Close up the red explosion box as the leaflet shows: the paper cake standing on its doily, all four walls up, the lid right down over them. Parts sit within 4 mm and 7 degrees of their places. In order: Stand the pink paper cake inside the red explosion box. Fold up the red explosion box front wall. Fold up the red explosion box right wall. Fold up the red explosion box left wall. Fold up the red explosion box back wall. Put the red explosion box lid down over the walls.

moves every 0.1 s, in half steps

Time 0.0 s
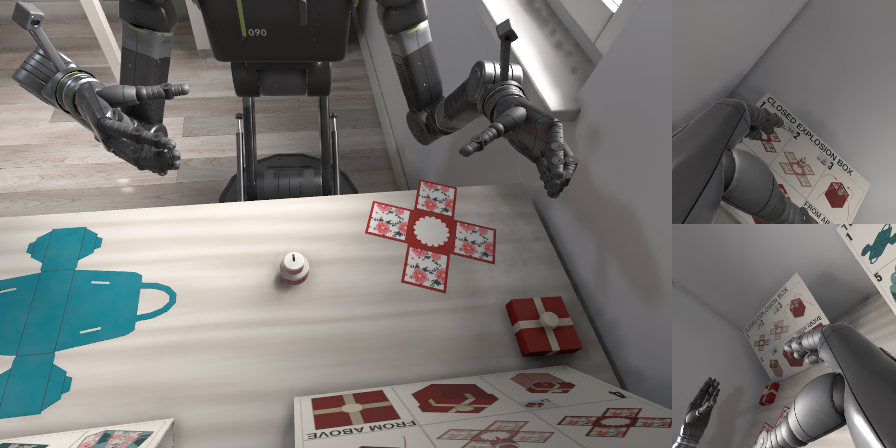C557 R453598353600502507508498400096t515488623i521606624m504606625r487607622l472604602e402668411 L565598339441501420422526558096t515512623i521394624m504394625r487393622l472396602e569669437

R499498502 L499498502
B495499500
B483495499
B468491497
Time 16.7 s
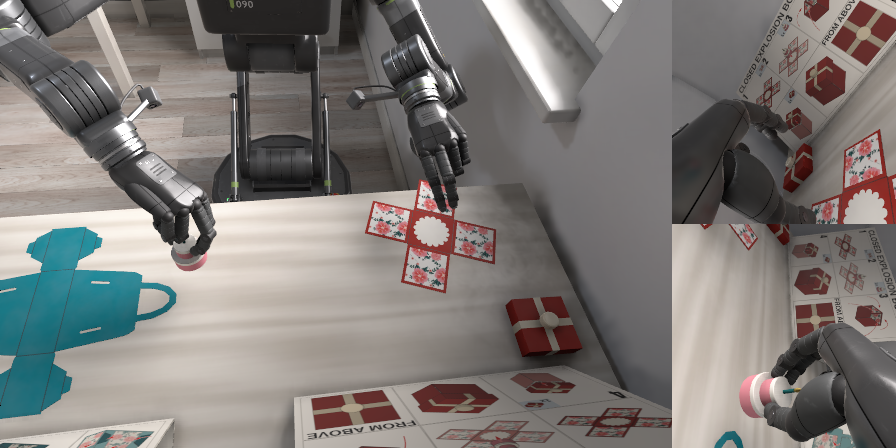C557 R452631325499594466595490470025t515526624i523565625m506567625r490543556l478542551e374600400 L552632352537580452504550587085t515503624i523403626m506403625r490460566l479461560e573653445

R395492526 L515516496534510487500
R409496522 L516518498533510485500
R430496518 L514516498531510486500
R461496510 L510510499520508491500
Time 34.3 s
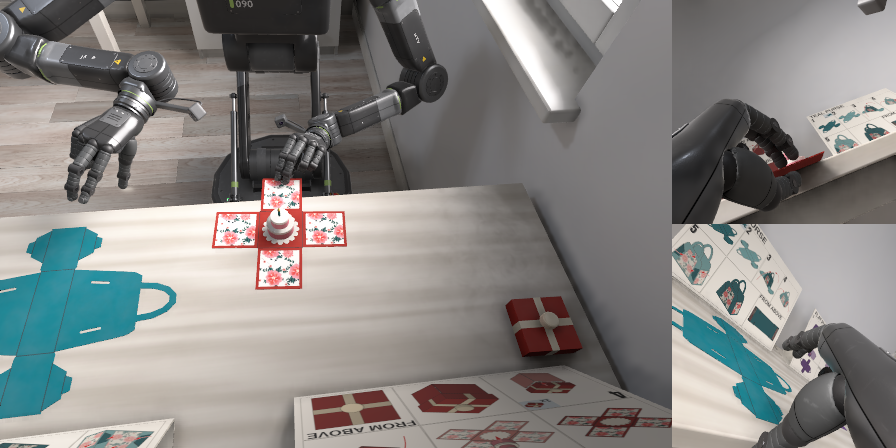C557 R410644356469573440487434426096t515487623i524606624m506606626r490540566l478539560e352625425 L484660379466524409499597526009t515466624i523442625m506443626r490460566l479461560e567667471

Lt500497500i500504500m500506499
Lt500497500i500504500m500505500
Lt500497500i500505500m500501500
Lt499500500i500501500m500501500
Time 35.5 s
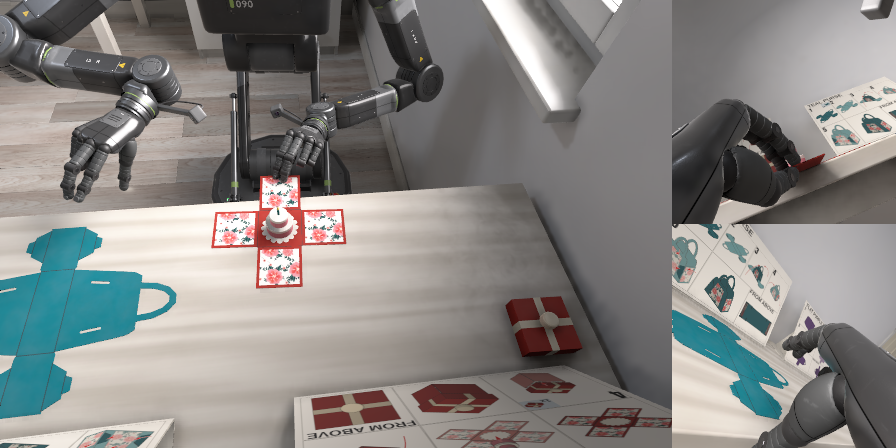C557 R409645357469572438478431431096t515487623i524606624m506606626r490540566l478539560e353627425 L483657380467534412497593537000t515461623i523450624m506448625r491460561l479460555e564668474

R487508507482520480500 L484466508536498503500
R489508507482520480500 L485468506536498503500r499499498l500499498
R489508507483520482500 L486470502538498502500e486500448
R492508508483522482500 L484472500538500504500
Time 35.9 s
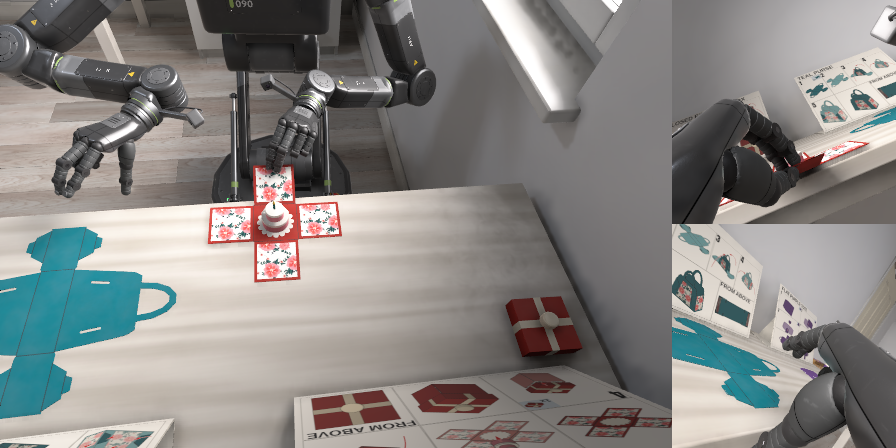C557 R406646358470569434459428444096t515487623i524606624m506606626r490540566l478539560e355632426 L480652381467555423495580559000t515461623i523450624m506449625r490459558l479459552e560670470

R492510508483522482500 L483472498540500502500r500499499l500499499
R494510510480520480500e519536508 L484474496538500502500
R492510510480518480500e519544518 L486474495538498502500
R493510512480516480500e519548524 L486476495538498504500i498505498m499508496r500499499
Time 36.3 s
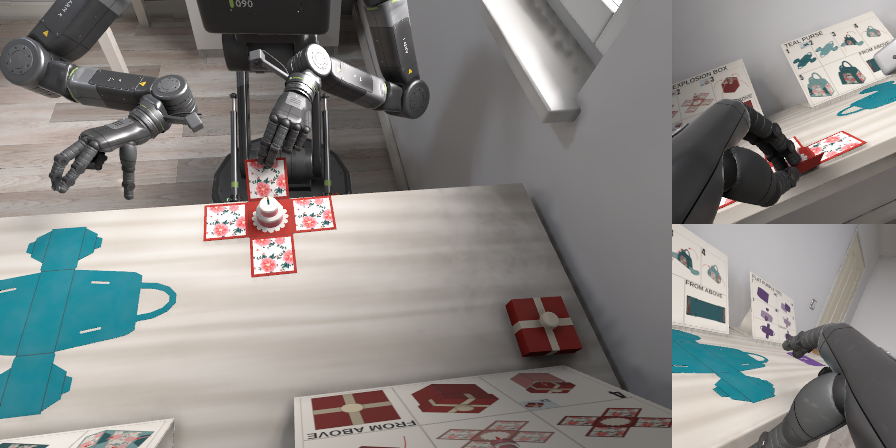C557 R405649360469564430442429460096t515487623i524606624m506606626r490540566l478539560e359639428 L476647381466572440493562578000t515461623i523449624m506449625r490459557l478458551e553670456

R493512512480514478500e516546529 L486476493538498504500
R495512514477510477500e513544534 L485478490538498502500
R495514514477508477500e510544539 L487480489538498502500e447478425
R498514515478506479500e513544542 L487482489538498504500e463466423
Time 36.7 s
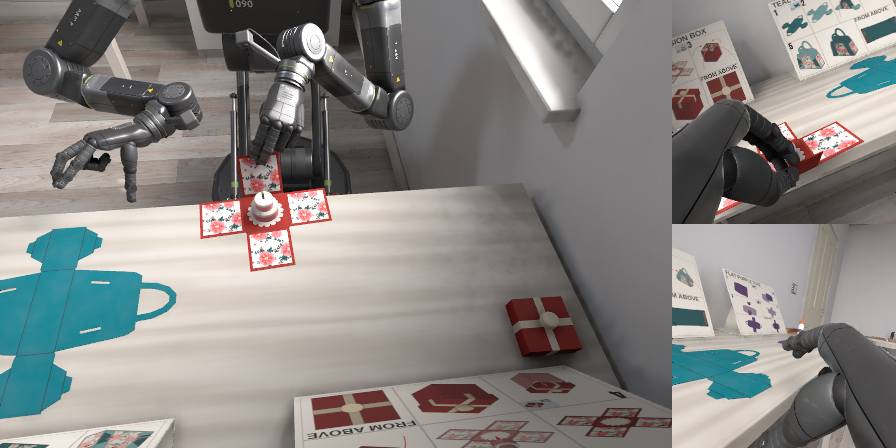C557 R403651362473558423429434476096t515487623i524606624m506606626r490540566l478539560e362648434 L473644379465585460490539592000t515461623i523449624m506449625r490458556l478458551e542667442

R500514515476506479500e516542543 L490484486538498504500e476458424
R502514516475506478500e518540543 L495486481538500504500e486454429
R502516516475506478500e521540542 L500488475538500504500e492452438
R502516516475506478500e524540545 L503490472538500502500e499452442
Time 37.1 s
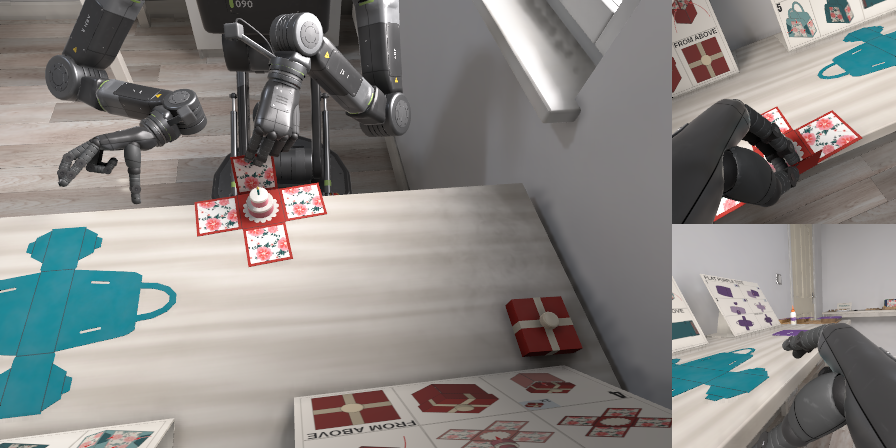C557 R403654364478548415418444489096t515487623i524606624m506606626r490540566l478539560e365657443 L471642376462591484489513599000t515461623i523449624m506449625r490458556l478458551e538658427

R502516516477506477500e527540547 L503494472536500503500e503452450
R503516518477506477500e529538546 L505496472536500505500e505454457
R503514518477506477500e533536545 L506498469536500505500e506454461
R502514516476508479500e535534547 L506500469536500505500e507454465
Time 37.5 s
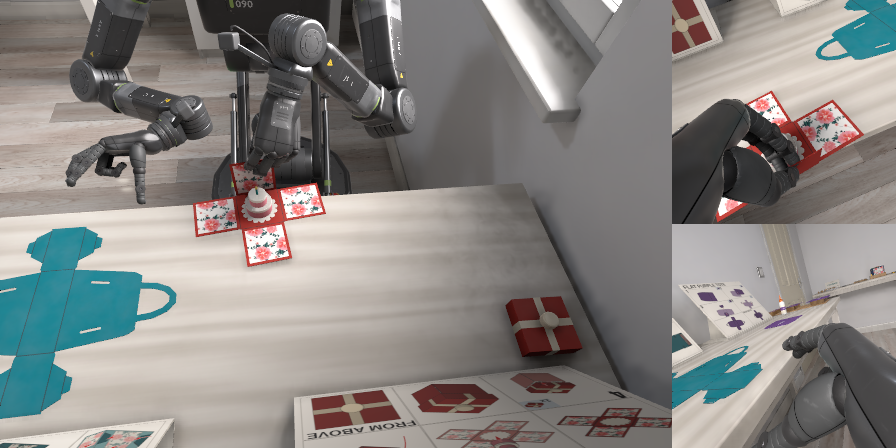C557 R403658367482537409410457501096t515487623i524606624m506606626r490540566l478539560e371664452 L472641371460591508489486598000t515461623i523449624m506449625r490458556l478458551e539649418

R503512512481506484500e528526536 L505500478528500503500e505464474
R502506508 L501498489515500502500e503480487
hold
hold
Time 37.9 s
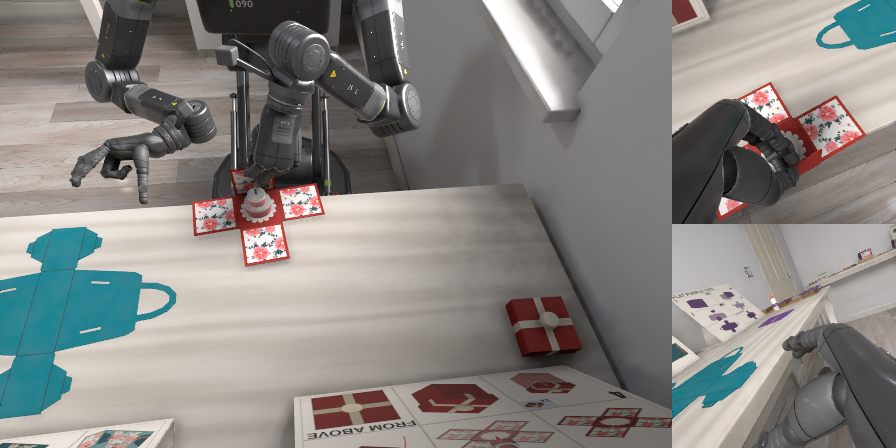C557 R404659368481531407407464506096t515487623i524606624m506606626r490540566l478539560e375668457 L472641368458589520490473596000t515461623i523449624m506449625r490458556l478458551e540644415

L501500502
R505498503499500498500
R525500508498496492500e527518518 L502500501500502500500
R549504514496492486500e558536539 L502500501502504499500e513490495
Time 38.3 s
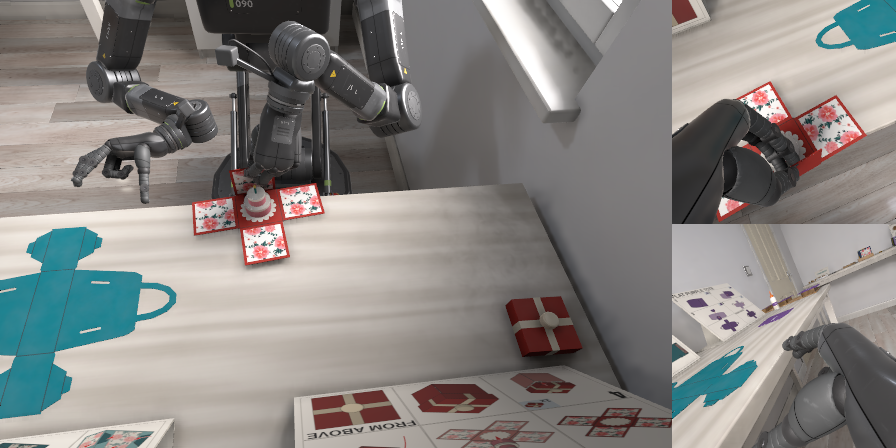C557 R405659369483531407406466506096t515487623i524606624m506606626r490540566l478539560e377669458 L472641368459589520490473596000t515461623i523449624m506449625r490458556l478458551e540644415

R576508521495488481500e576540544 L502500501502504499500t500486495i499506497r500499499e519486493
R596510526493486475500e573532533 L504498499502504501500e519484493
R605512528493484473500e565522520 L504498499502506501500e515486496
R607514530492484471500e560518515 L502498499502506501500e515486496
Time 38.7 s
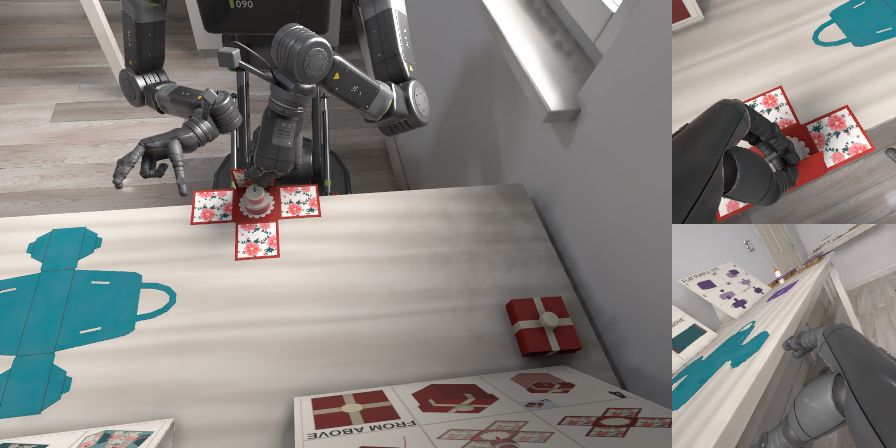C557 R424662373497529404402482498096t515487623i524606624m506606626r490540566l478539560e391676465 L473641368459588523493472596000t515461623i523449624m506449625r490457556l478458551e544641414

R605512528492484471500e557514514 L502498499502506499500e515486496
R604512524493484473500e558512509 L502498499502504499500e514486496
R608510517493488481500e568510501 L502498499502504501500e510490497
R610508510493494489500e580508491 L502500499502504501500
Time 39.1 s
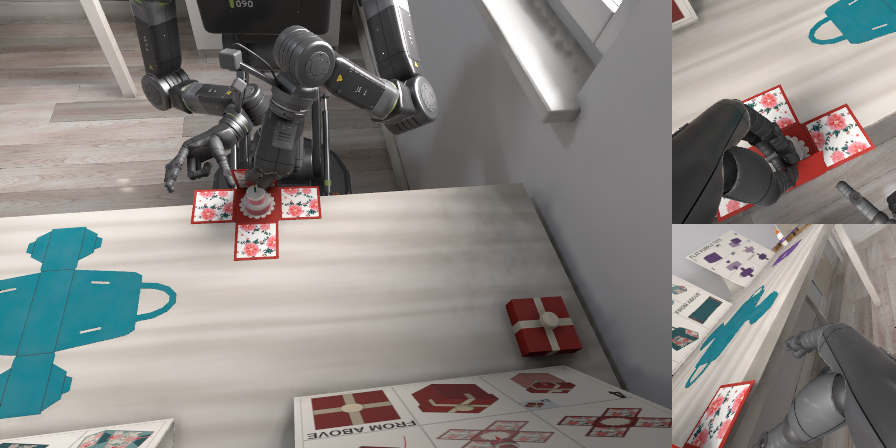C557 R446665378511524404401499489096t515487623i524606624m506606626r490540566l478539560e404678467 L473641368460588526497470595000t515461623i523449624m506449625r490457556l478458551e546638413

R611502504493498496500e589502483 L502498499502506501500
R608502501491498498500e585498478
R591502499e564492460 L500498500502506499500
R568502501496500499500e539490451 L500500500
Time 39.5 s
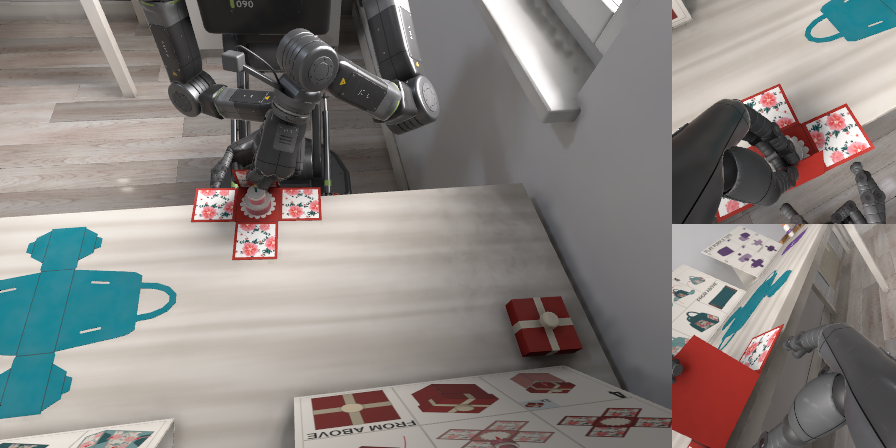C557 R467665378512519402401500488096t515487623i524606624m506606626r490540566l478539560e421678462 L474642368460587529500469595000t515461623i523449624m506449625r490457556l478458551e546638413

R535500501e517492462
R513498501 L499498502500502500500
R501498502500498500500
hold
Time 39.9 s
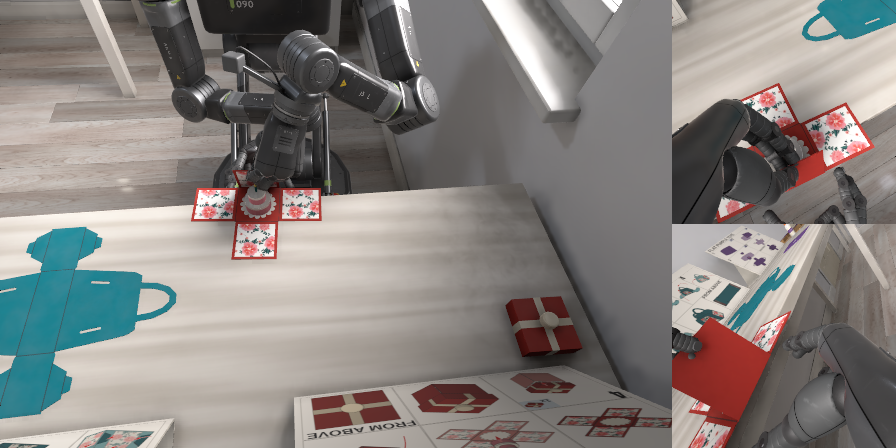C557 R472665378512517402401501488096t515487623i524606624m506606626r490540566l478539560e423677457 L474642367461587530502468595000t515461623i523449624m506449625r490457556l478458551e546638412

hold
hold
hold
R496500501 L496498501
hold
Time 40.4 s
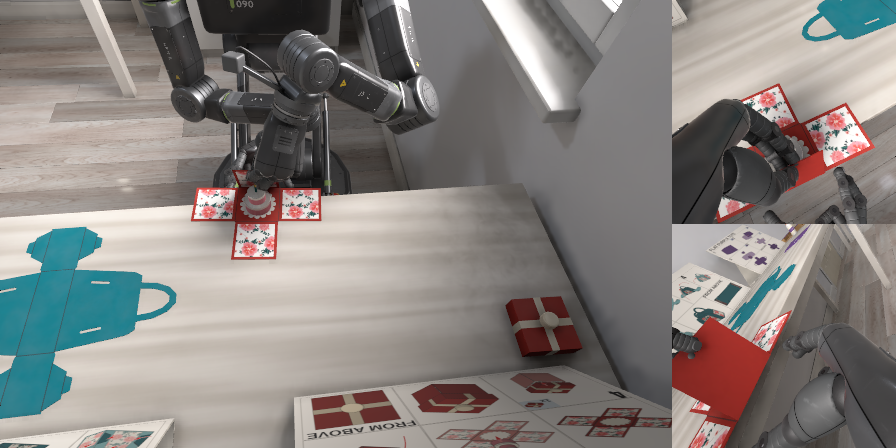C557 R472666378513517402401501487096t515487623i524606624m506606626r490540566l478539560e423677457 L474642367461587530502468595000t515461623i523449624m506449625r490457556l478458551e546638412

hold
hold
L501496502494490500500
L502494499489482499500
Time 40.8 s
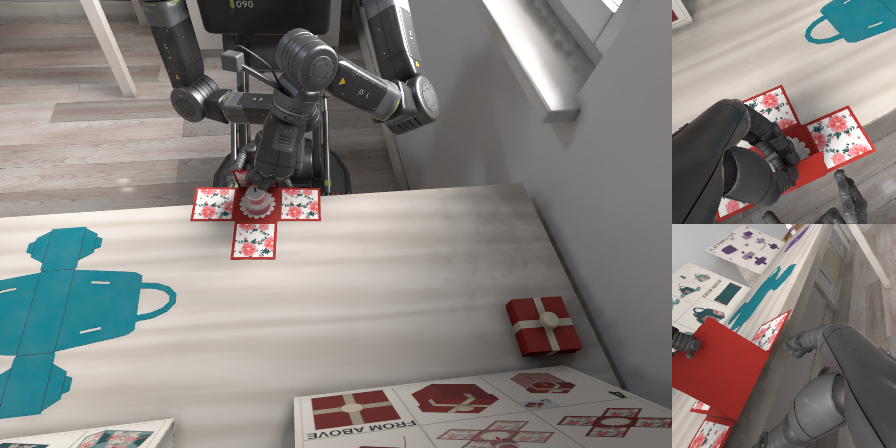C557 R472666378513517402401501487096t515487623i524606624m506606626r490540566l478539560e423677457 L474641367460588526498471596000t515460623i523449624m506449625r490457556l478458551e546638413

L502494501492486500500
hold
hold
L498498501
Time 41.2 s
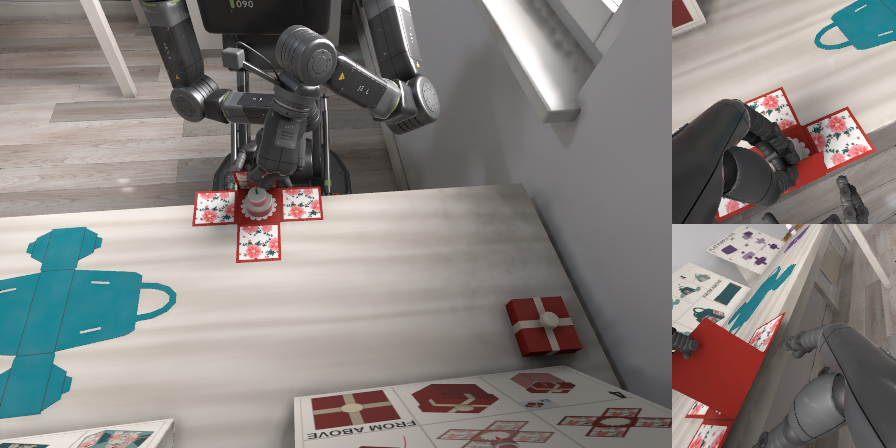C557 R472666378513517402401501487096t515487623i524606624m506606626r490540566l478539560e423677457 L474641367459588522494473596000t515460623i523449624m506449625r490457556l478458551e547639413

hold
hold
R502494483501502496500e506494476
R503490466502504491500e508488452
R505482464499504490500e508484442
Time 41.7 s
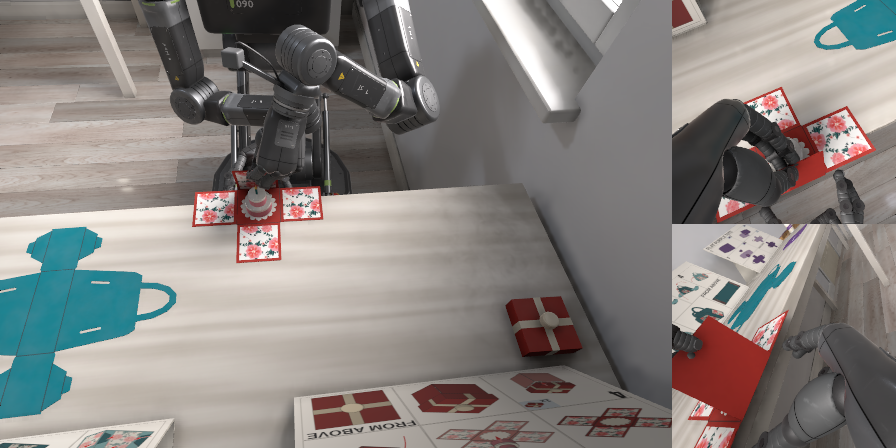C557 R472665375512517402401503489096t515487623i524606624m506606626r490540566l478539560e423676452 L474641367459588522494473596000t515460623i523449624m506449625r490457556l478458551e547639413

R502476477500504492500e503486450
R501470487e499486459
R499468496e498488468
R499468498501500502500e496488470
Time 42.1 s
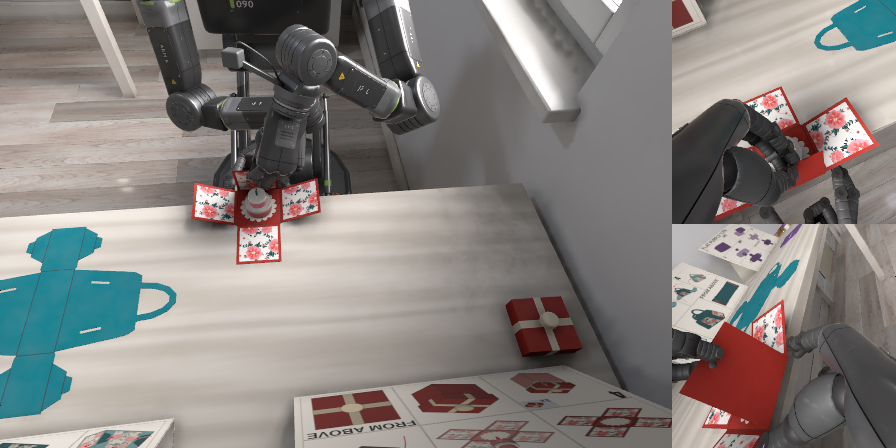C557 R473660371511517402401507490096t513488623i523606624m506606626r490540566l478539560e424673444 L474641367458588522494473596000t515460623i523449624m506449625r490457556l478458551e547638413

R499468496499500504500t503500501e498488468
R500466492499500504500e496484462 L499502502
R501466489500500506500i501500500e497480455
R501466489500500506500t503501500e498482461
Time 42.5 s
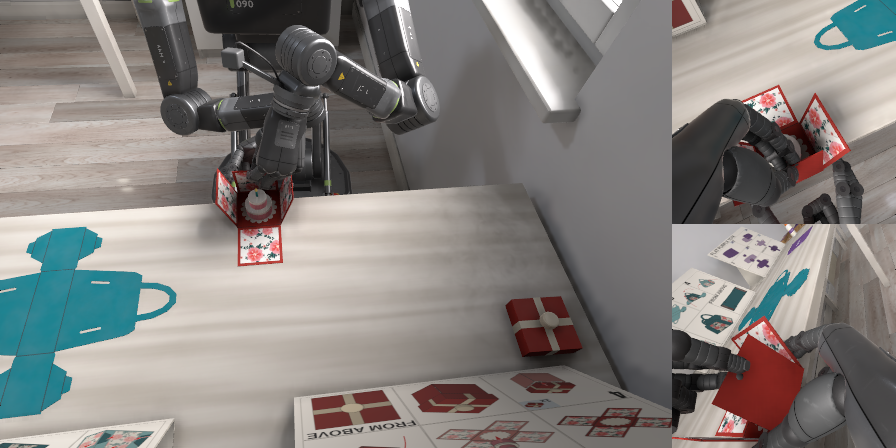C557 R473654370510517402401504490096t515487623i524606624m506606626r490540566l478539560e423670436 L474641367459588522494473596000t515461623i523449624m506449625r490457556l478458551e547638413

R499472490500500508500
R500480494
Rt500501501
Rt498501501
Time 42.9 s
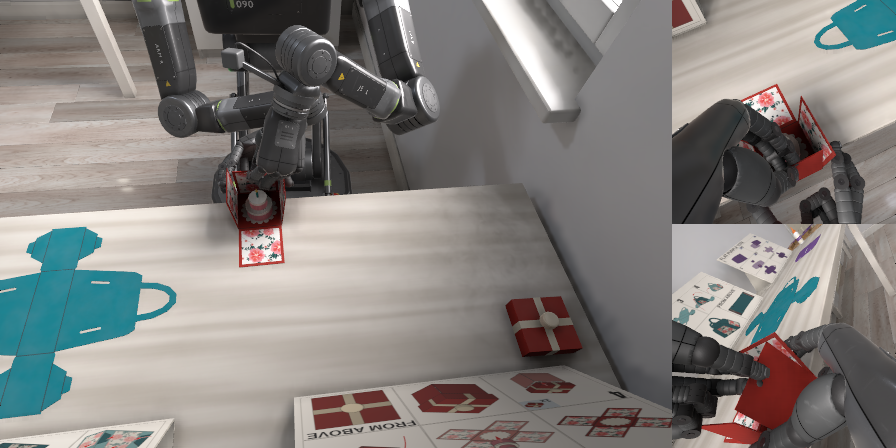C557 R473650368510518402400500490096t517488623i524606624m506606626r490540566l478539560e424668433 L474641367459588522494473596000t515461623i523449624m506449625r490457556l478458551e547639413

R499498502t499504502i500497501m500498500
Rt499500500i500491501m500492500
Ri500487501m500489500
Ri500489500m500489500
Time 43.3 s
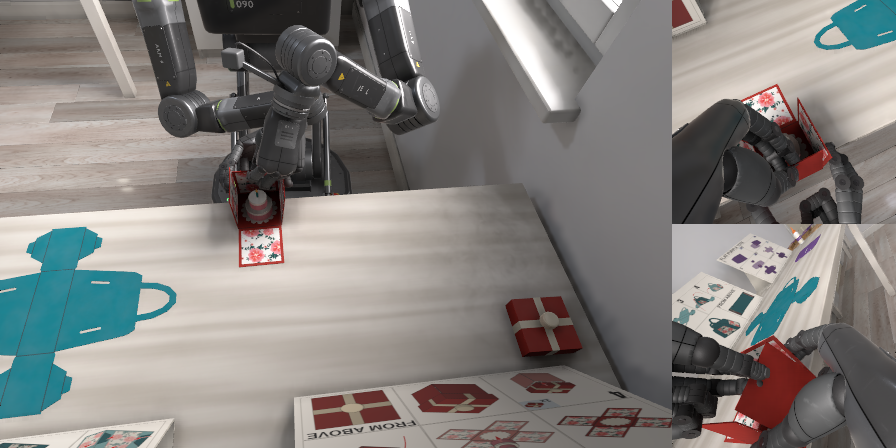C557 R473650368510518402400500490094t515488623i524596626m506598626r490540566l478539560e423668433 L474641367459588522494473596000t515461623i523449624m506449625r490457556l478458551e547639413

Rt500507502i500504500m500502500
Rt500512503i500504501m500503500r500500498l501501498
Rr500500497
Rt500507501r500500497l501500497
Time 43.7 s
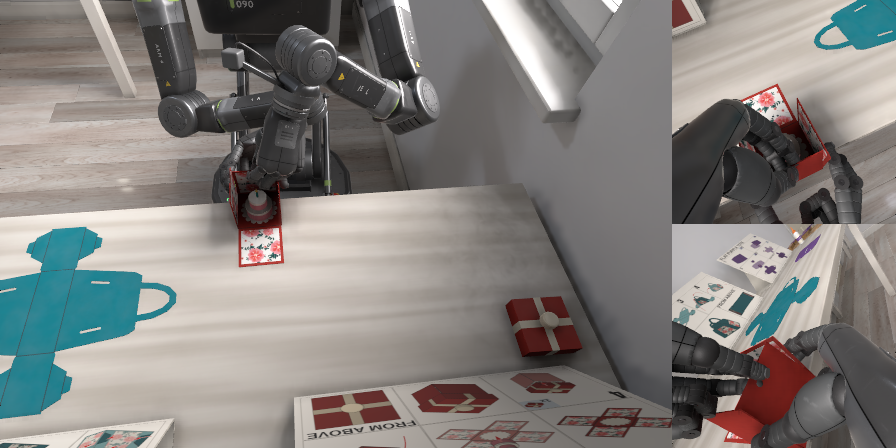C557 R473650368510518402400500490085t515498626i524598626m506598626r490540564l479539558e423668433 L474641367459588522494473596000t515461623i523449624m506449625r490457556l478458551e547639413

Ri500498500m500499500r500500497l500500498
Rt500504500r500500497l500500498
Rt500504501i500498500m500498500r500500497l501501498
Rt500505500i500498500m500498500r500500497l501501498
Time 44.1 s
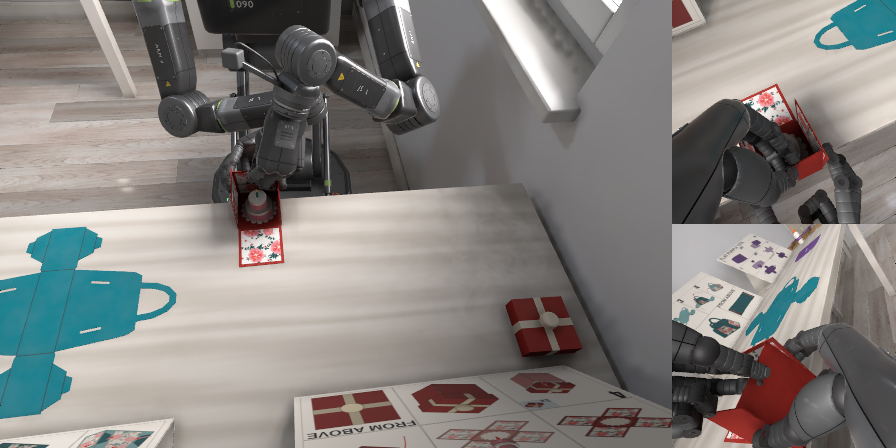C557 R473650368510518402400500490081t515500626i524596626m506597626r490540561l479540555e424668433 L474641367459588522494473596000t515461623i523449624m506449625r490457556l478458551e547639413

Rm500498500l500501498 Lt500493498i499503499m500504498
Rr500501498l500500498 Lt499500500i500501500m500501500
Rt500505500i500497500m500498500r500501498l500500498 Lt500501500i500499500m500499500
Rl500501498 Lt500501500i500498500m500498500
